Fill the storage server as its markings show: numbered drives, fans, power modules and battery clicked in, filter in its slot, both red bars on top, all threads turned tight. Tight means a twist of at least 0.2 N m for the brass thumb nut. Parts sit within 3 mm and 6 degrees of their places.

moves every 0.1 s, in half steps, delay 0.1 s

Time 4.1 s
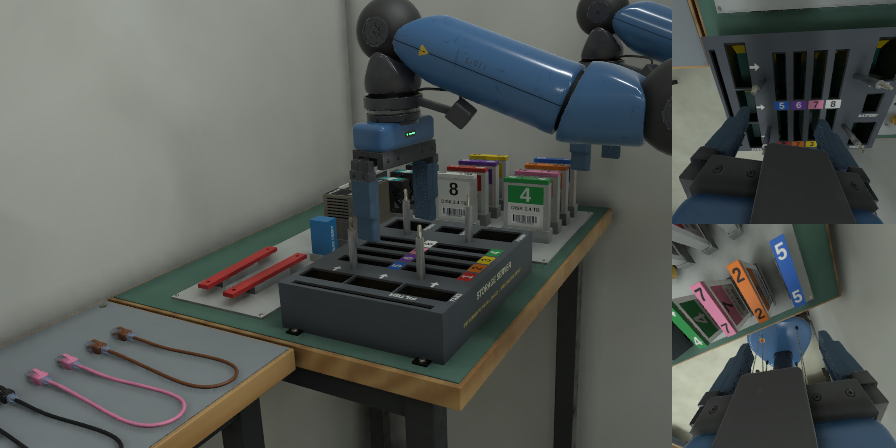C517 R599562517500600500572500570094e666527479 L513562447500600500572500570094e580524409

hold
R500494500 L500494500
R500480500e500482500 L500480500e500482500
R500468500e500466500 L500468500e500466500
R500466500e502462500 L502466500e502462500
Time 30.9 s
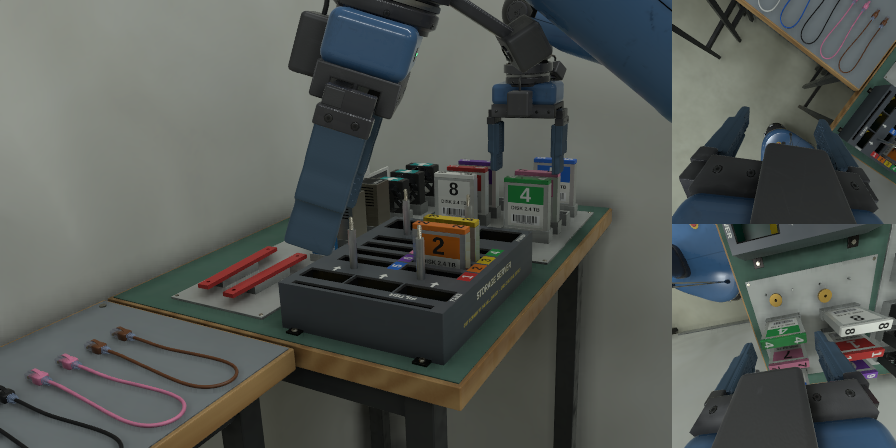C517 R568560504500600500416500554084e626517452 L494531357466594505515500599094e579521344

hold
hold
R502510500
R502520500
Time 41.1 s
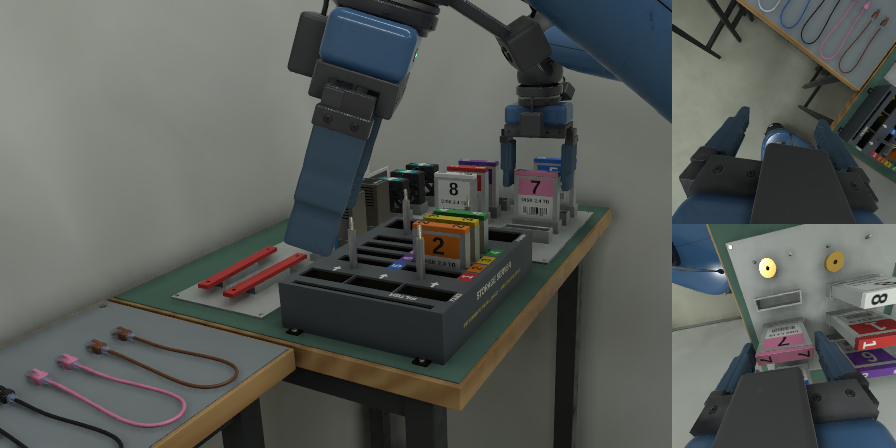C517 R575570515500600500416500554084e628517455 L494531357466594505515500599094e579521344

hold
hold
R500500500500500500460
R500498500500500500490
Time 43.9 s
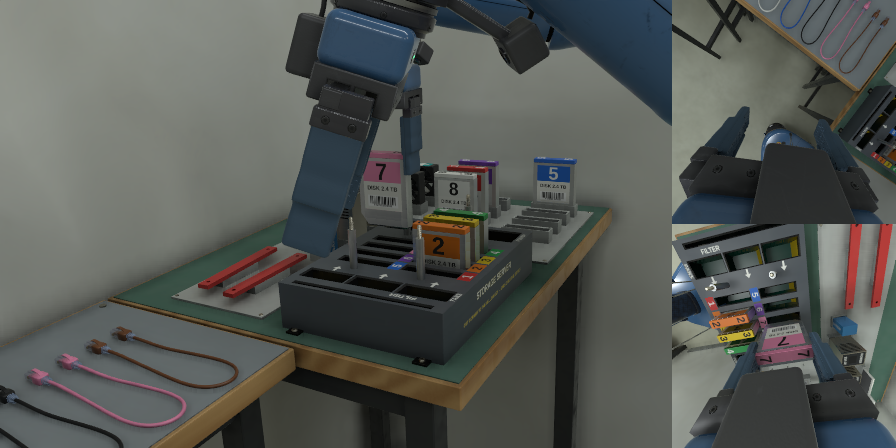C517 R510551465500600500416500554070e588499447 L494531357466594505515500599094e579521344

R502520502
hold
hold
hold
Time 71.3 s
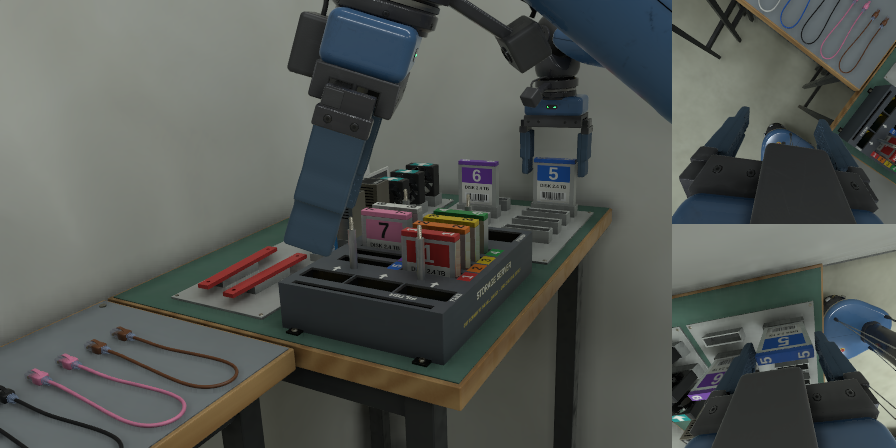C517 R588570535500600500584500446074e628513466 L494531357466594505515500599094e579521344

R500500500500500500460
R500500500500500500490
R500500500500500500490
R500492500500500500490
R500478500
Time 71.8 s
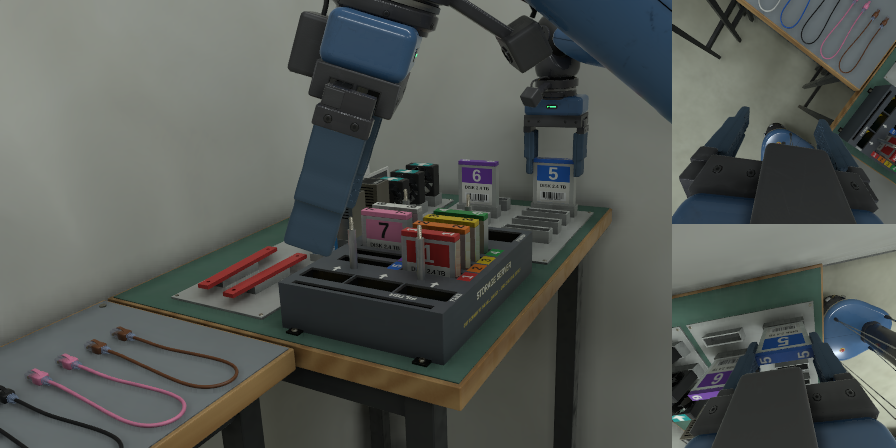C517 R588569535500600500584500446070e628513466 L494531357466594505515500599094e579521344

R498456498
R496430494
R486416484
R472414470502500500500
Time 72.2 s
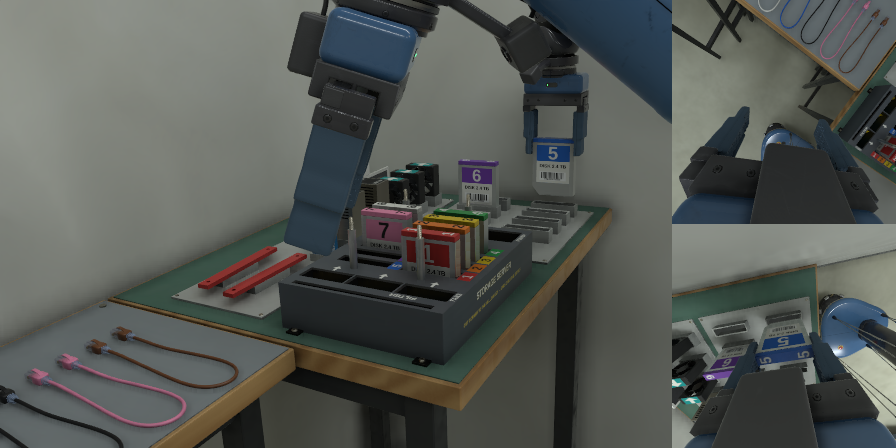C517 R586556534500600500584500446070e627513467 L494531357466594505515500599094e579521344

R460426454508500506500
R454442436516500514500
R448458424518500516500
R436470420512500512500
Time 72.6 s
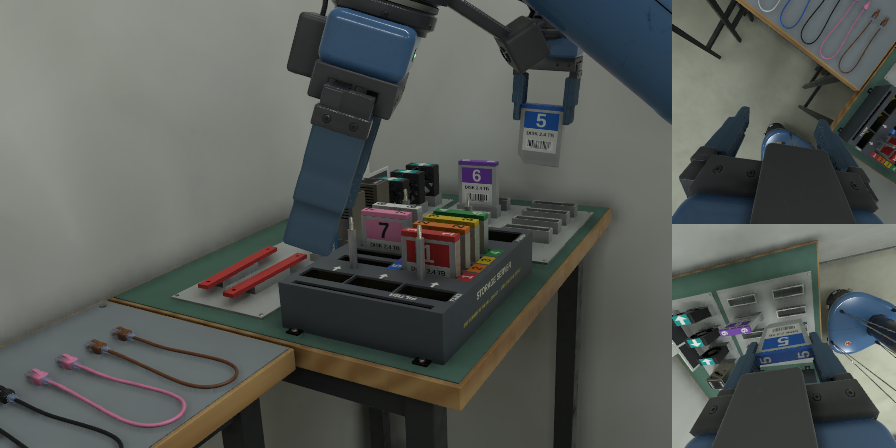C517 R576543521492599510583513446070e627516458 L494531357466594505515500599094e579521344

R426480420504500510500
R422488422500500508500
R420492424498498506500
R418492424496498504500
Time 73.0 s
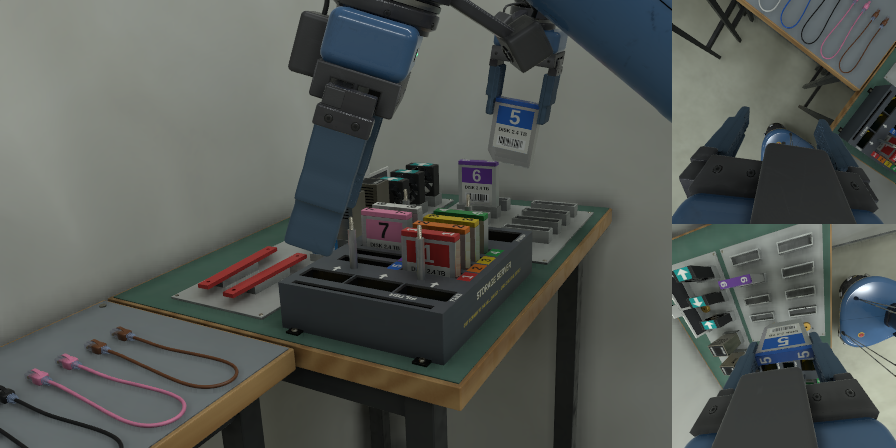C517 R560539503486598512583518447070e624517451 L494531357466594505515500599094e579521344

R418490422494500504500
R418490422494500502500
R418490424494500500500
R418490426494500500500
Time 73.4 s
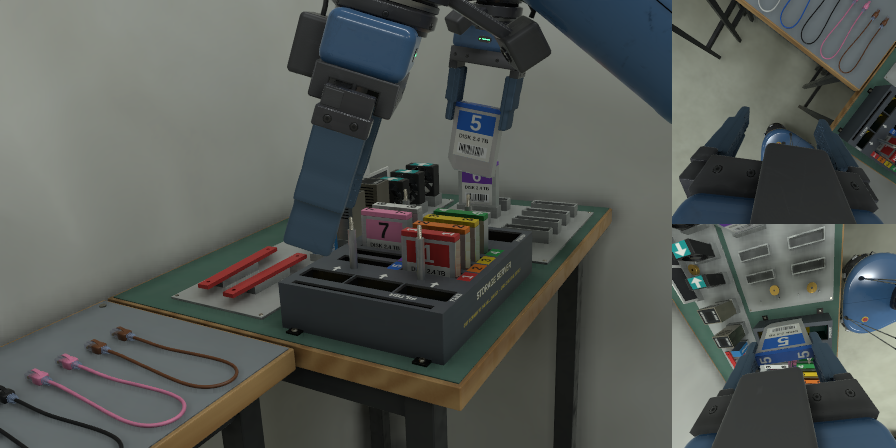C517 R542538486485599508583517446070e615514449 L494531357466594505515500599094e579521344

R418490426494498498500
R416492428494498494500
R414494434492500488500
R416498440490500480500
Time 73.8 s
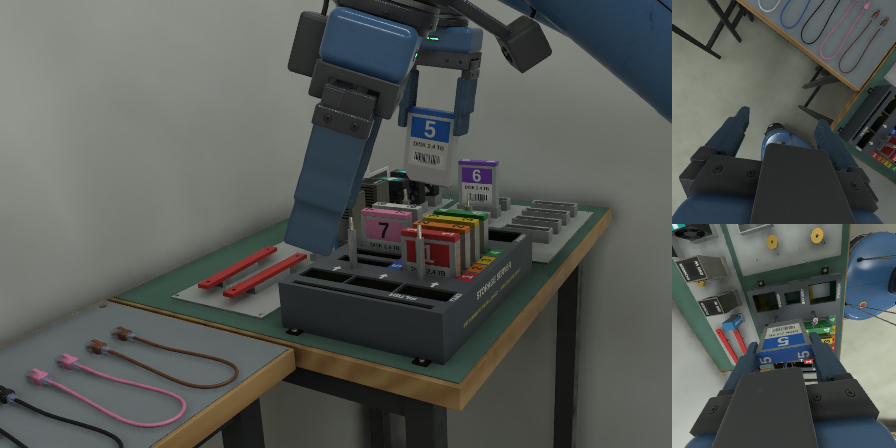C517 R523537471491600503584509446070e600507447 L494531357466594505515500599094e579521344

R418506438492500480500
R422520432
R434540438
R452560452
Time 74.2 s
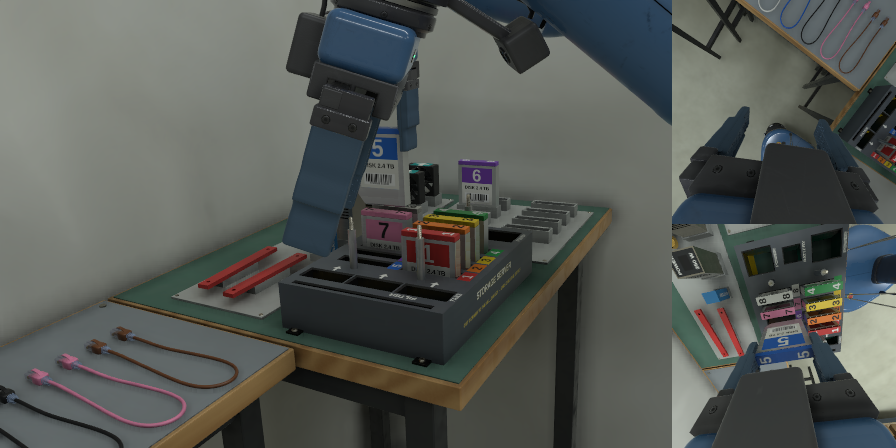C517 R506542456500600500584499446070e584496443 L494532357466594505515500599094e579521344

R472564472
R488550490
R498528500
R500510502500500500500
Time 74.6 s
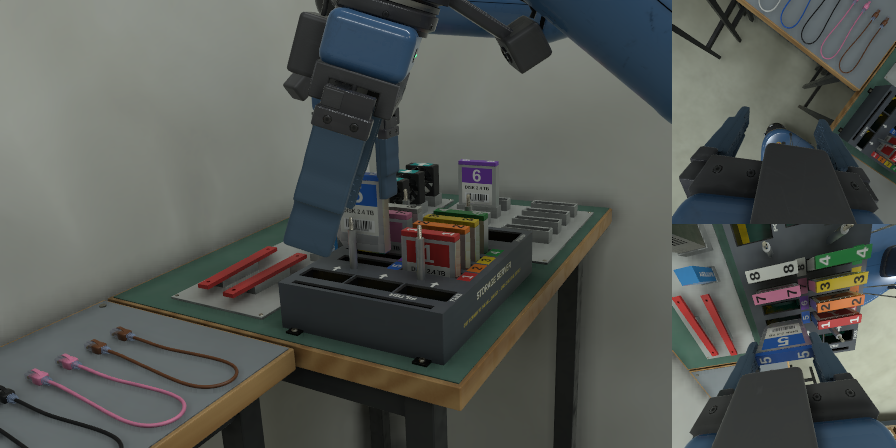C517 R502553452500600500584500446070e582494442 L494531357466594505515500599094e579521344

hold
hold
hold
R504506500
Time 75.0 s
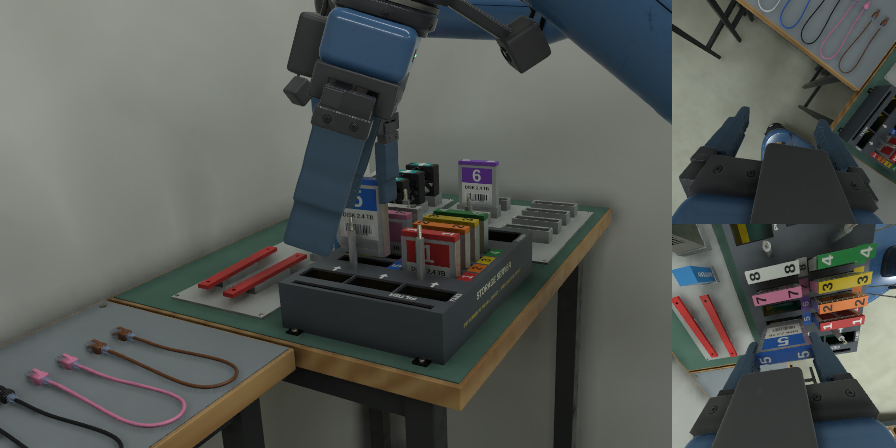C517 R502553452500600500584500446070e581493442 L494531357466594505515500599094e579521344

R504514498
R504516500
R500514500
R500518500
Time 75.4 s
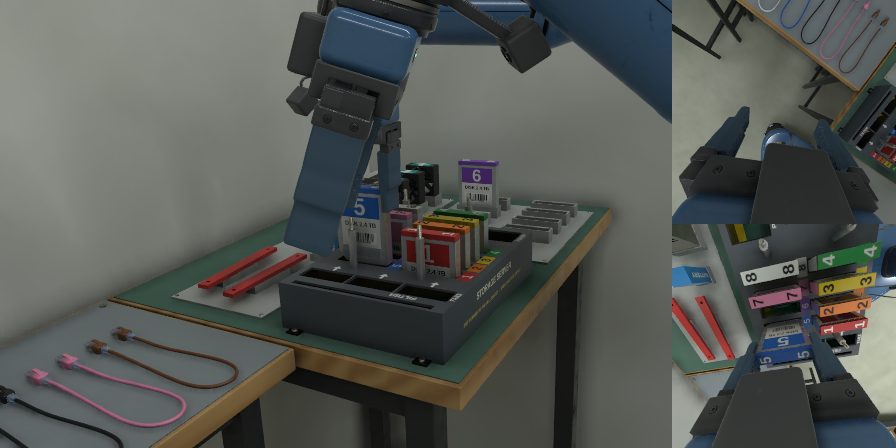C517 R502557452500600500584500446070e582494442 L494531357466594505515500599094e579521344

R502524500
R502530500
R502536500
R500536500
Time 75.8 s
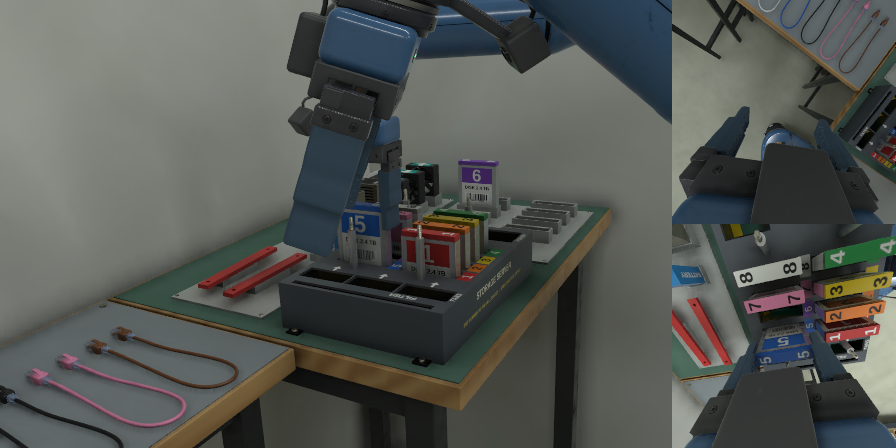C517 R503564452500600500584500446070e581493442 L494531357466594505515500599094e579521344

R500536500
R502528500
R502520500
R502520500
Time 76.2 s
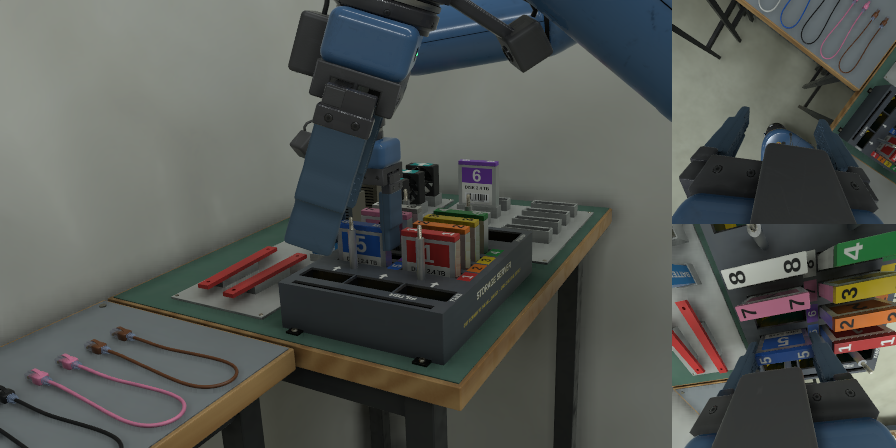C517 R502568452500600500584500446070e579490442 L495531357466594505515500599094e579521344

hold
hold
R502510500
R502504500500500500510
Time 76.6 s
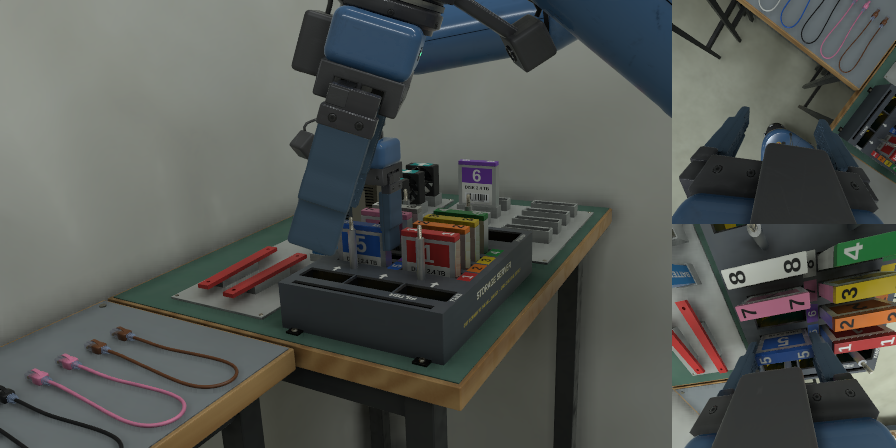C517 R502568452500600500584500446070e579491442 L495531357466594505515500599094e579521344

R502502500500500500506
hold
hold
hold
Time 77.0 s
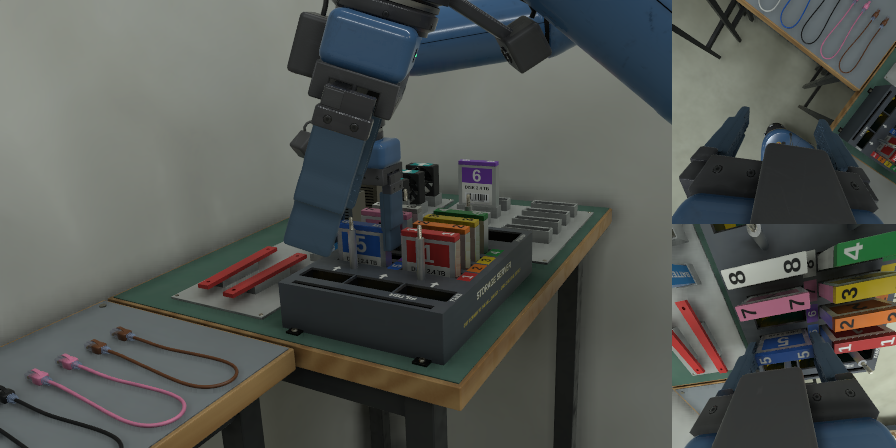C517 R503568452500600500584500446076e580492442 L494531357466594505515500599094e579522344

R500498500
R500496500
R500486500
R502472500
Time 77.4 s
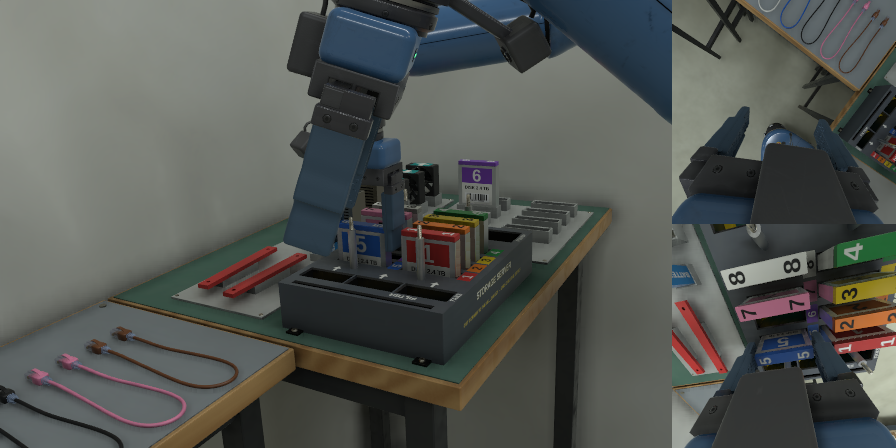C517 R502567452500600500584500446076e580492442 L494531357466594505515500599094e579521344

R504462504
R510460514
R524470540
R540484566500500500508
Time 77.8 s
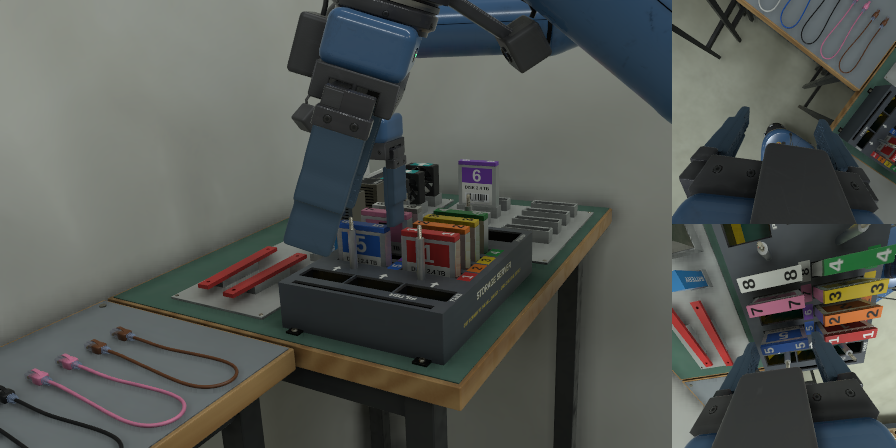C517 R505559456500600500584500446076e584496443 L494531357466594505515500599094e579521344

R552492582
R556496588
R556498590
R554500590
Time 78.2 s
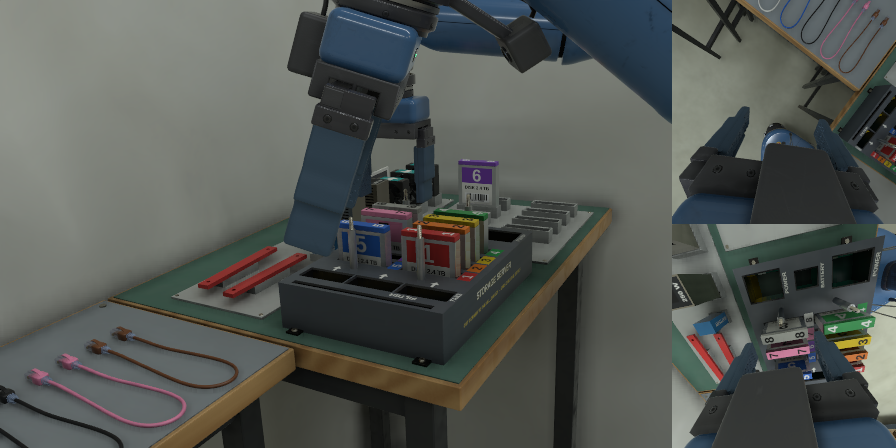C517 R517558475499600499584500446084e593502451 L494531357466594505515500599094e579521344

R554500590
R556502590
R554500590
R554500590
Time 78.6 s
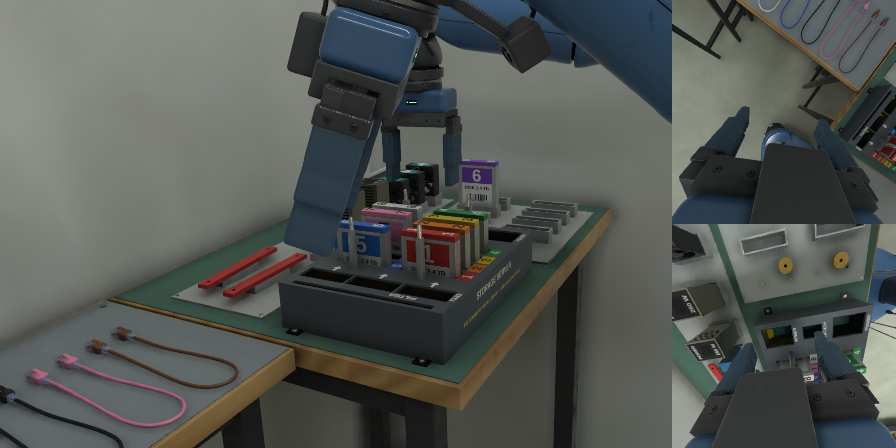C517 R529558496499600500584500446084e599504458 L494531357466594505515500599094e579521344

R556502590
R556502590
R556500592
R556500590
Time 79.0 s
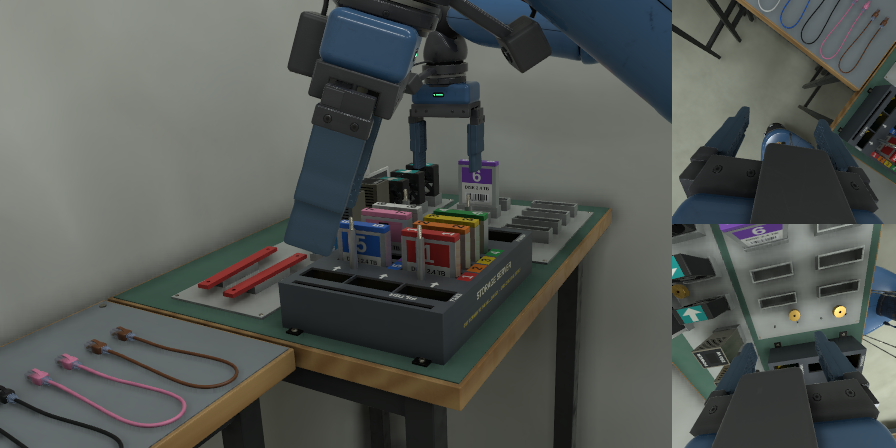C517 R541559516500600499584500446084e604504467 L494531357466594505515500599094e579521344

R554500590
R554500588
R550500580
R540502568
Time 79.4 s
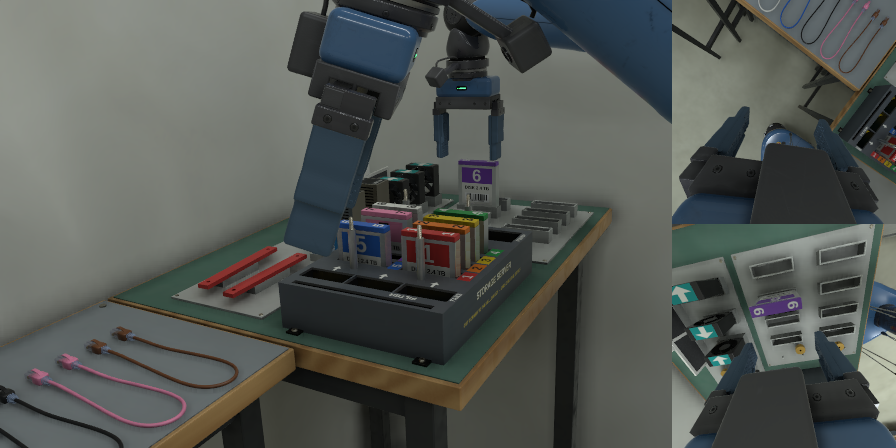C517 R553559535499600499584500446084e607500476 L494531357466594505515500599094e579521344

R526504544
R514506522
hold
R500500500
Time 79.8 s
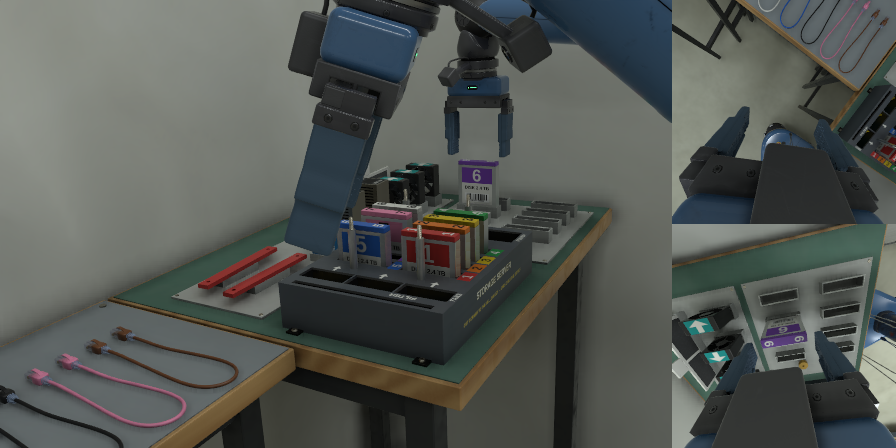C517 R556560541500600500584500446084e608498480 L494531357466594505515500599094e579521344

hold
hold
R500510500
R500522500502500500500
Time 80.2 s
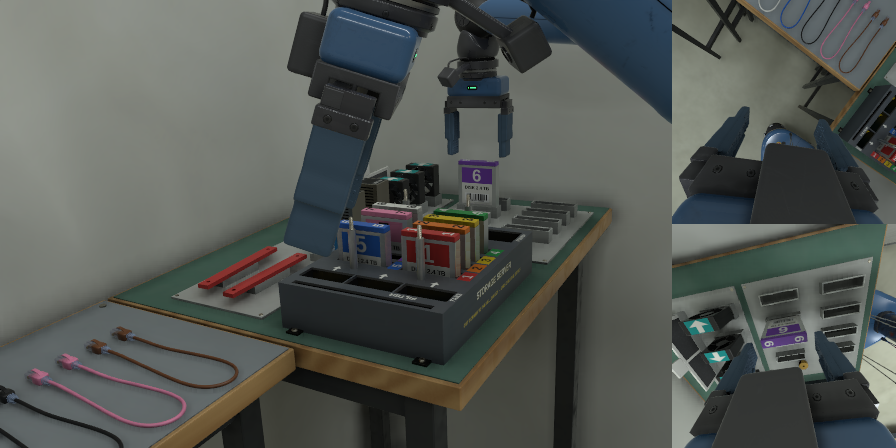C517 R556561541500600500584500446084e608498480 L494531357466594505515500599094e579521344

R500530500
R500532500
R500528500
R500522500500500500460
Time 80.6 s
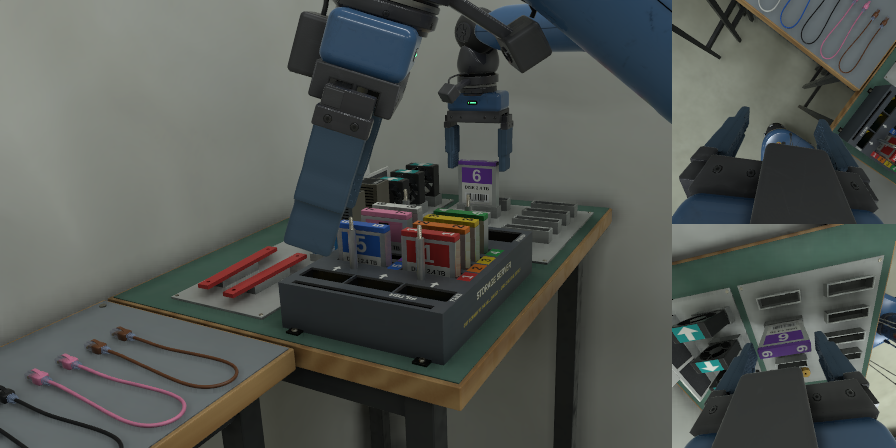C517 R556568541500600501584500446084e607497480 L494531357466594505515500599094e579521344

R500512500500500500460
R500504500500500500460
hold
hold
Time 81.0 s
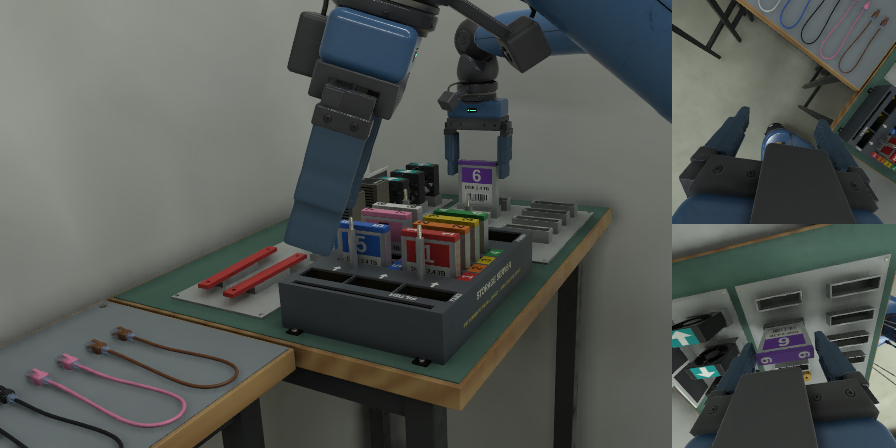C517 R556570541500600500584500446070e607497481 L494531357466594505515500599094e579521344

R500498500500500500460
R500496500500500500490
R500484500500500500490
R500466498500498500490
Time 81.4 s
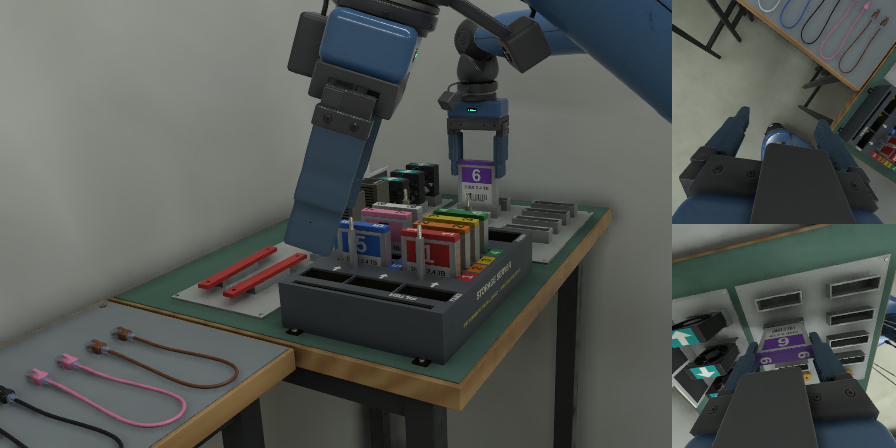C517 R556568541500600500584500446070e607497481 L494531357466594505515500599094e579521344

R496442492500494500500
R490424482500484500500
R478420462500460500500
R466424442500438498500
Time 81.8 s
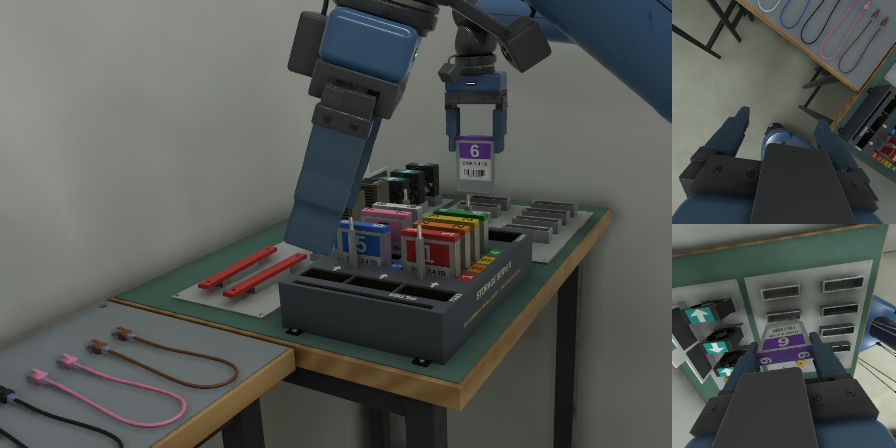C517 R554554537500600501592501460070e607500477 L495531357466594505515500599094e579521344

R460438432500426498500
R456452428498422500500
R456466426498420500500
R456474426500420500500
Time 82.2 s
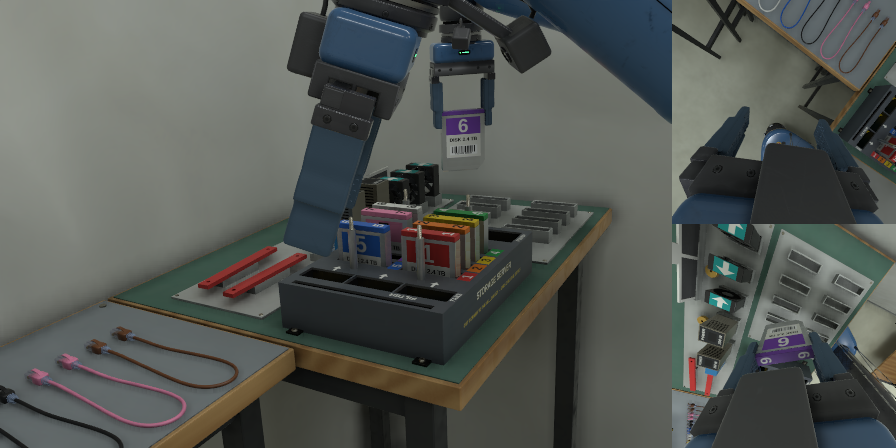C517 R544543522500600501599500517070e604501470 L494531357466594505515500599094e579521344

R456478426500420500500
R456480426500420498500
R458482426500420500500
R458480428500420502500
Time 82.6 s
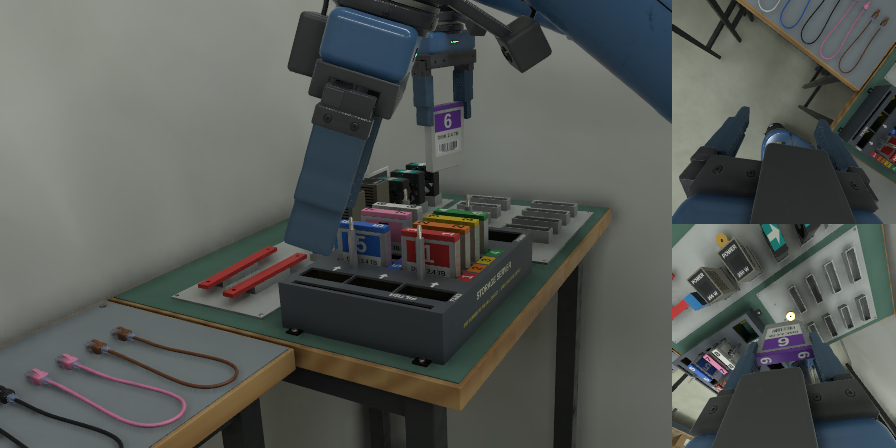C517 R535539505500600501570499571070e599502463 L494531357466594505515500599094e579521344

R462482426504422506500
R464482424508422510500
R466482424510422510500
R464480426508422506500
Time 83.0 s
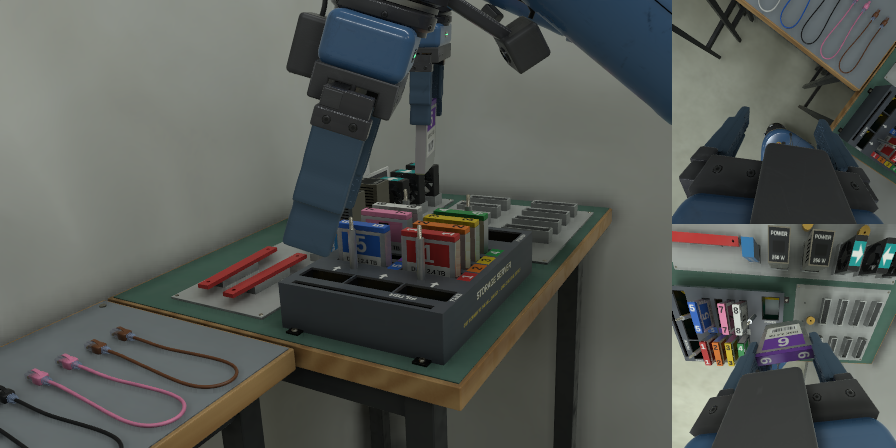C517 R526535489493600504518497598070e599505455 L494531357466594505515500599094e579521344

R462482428508422504500
R460482428508420502500
R458484428508420500500
R456486432506424496500
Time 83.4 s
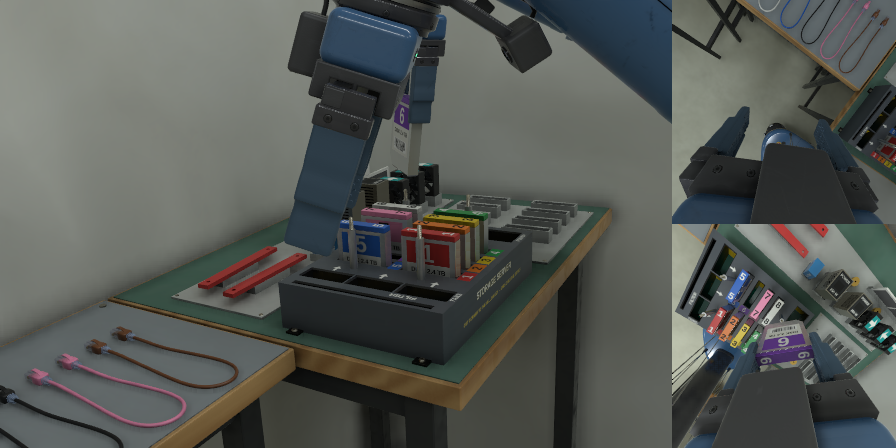C517 R517531473488599505458491590070e595504449 L494531357466594505515500599094e579521344

R456494442500434486500
R456504454496444476500
R464532462496452482500
R474560466498462494500
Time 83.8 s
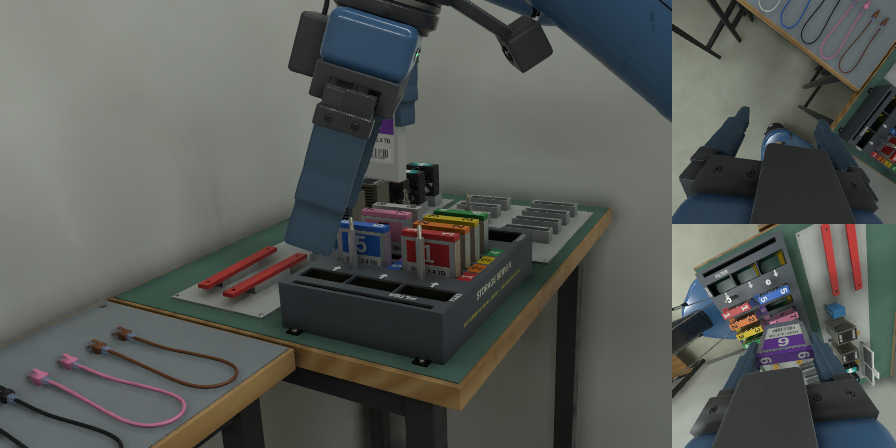C517 R508534462501600500422500563070e584495446 L494531357466594505515500599094e579521344

R488580480500478500500
R498584492500492502500
R504568500500498502500
R502542502
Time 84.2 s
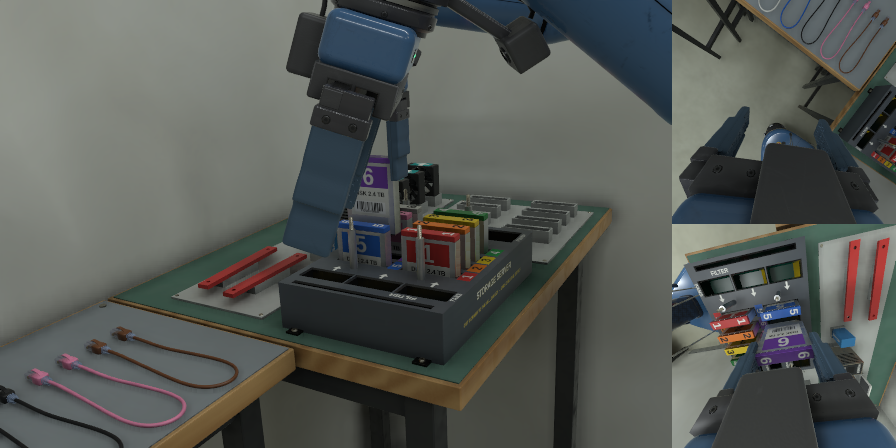C517 R506551459501600500416500554070e585496444 L494531357466594505515500599094e579521344

R500518502
hold
R502498500
hold
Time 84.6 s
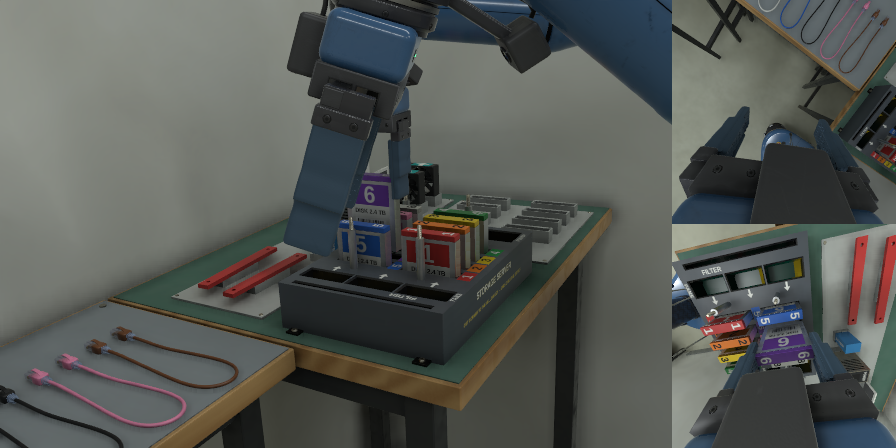C517 R506554459500600500416500554070e585497444 L494531357466594505515500599094e579521344

R502500500
R502504500
R502506500498500502500
R502510498
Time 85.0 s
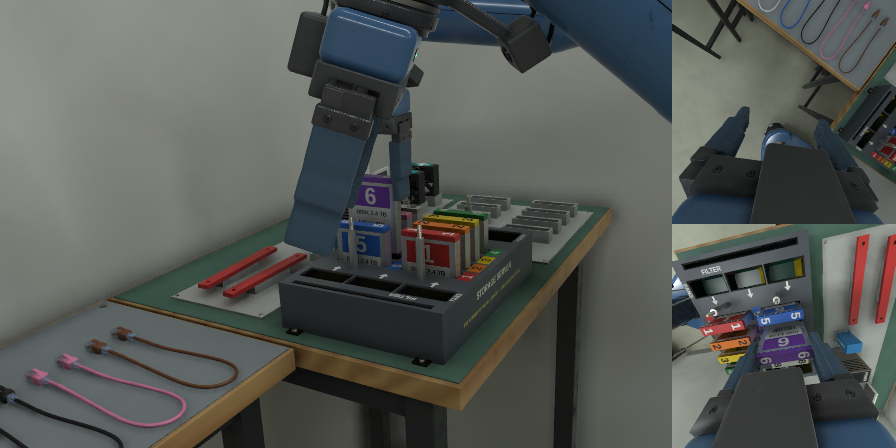C517 R507555459500600500416500554070e585497444 L494531357466594505515500599094e579521344

R502516498
R502520500
R500524500
R500530500
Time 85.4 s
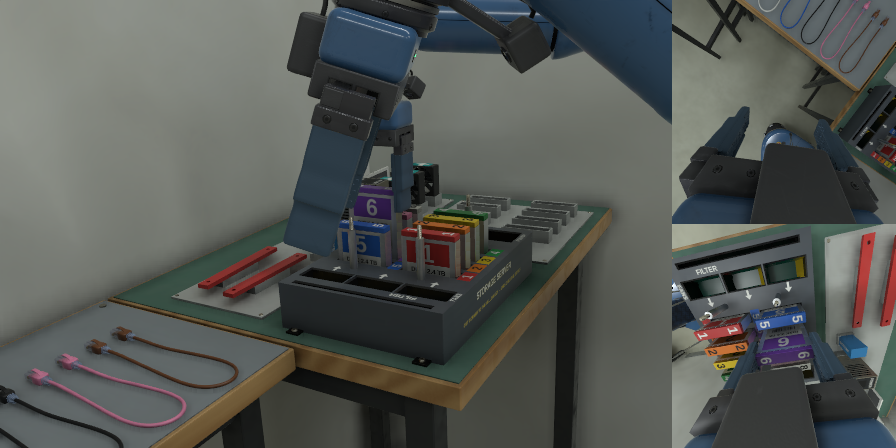C517 R507560459500600500416500554070e586497444 L494531357466594505515500599094e579521344

R500534500
R502538500
R502536500
R500528498
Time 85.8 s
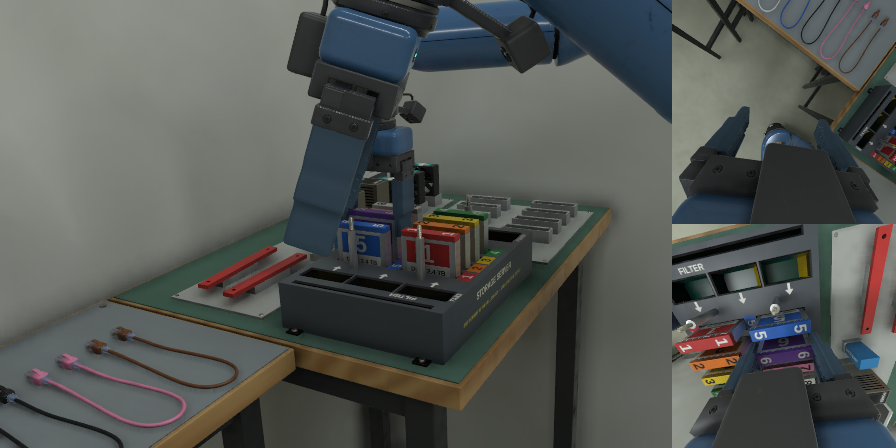C517 R507568459500600500416500554070e585496445 L494531357466594505515500599094e579521344

R500522498
hold
R502522500
hold
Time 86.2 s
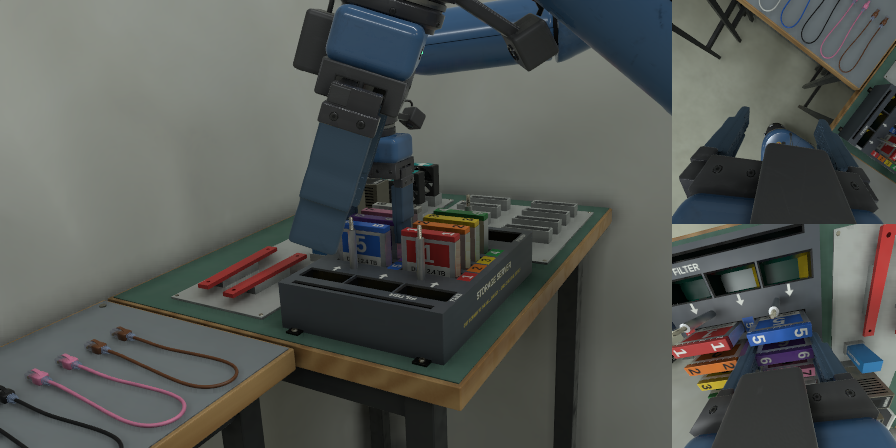C517 R507568459500600500416500554070e583495445 L495531357466594505515500599094e580521344

hold
R502516500
R502512500
R502506500
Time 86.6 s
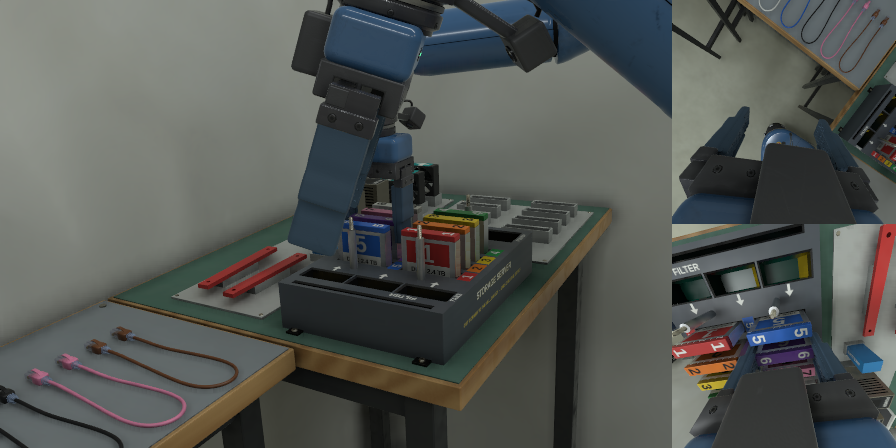C517 R507568459500600500416500554070e584495445 L495531357466594505515500599094e579522344

R502502500500500500510
R502502498500500500506
hold
hold
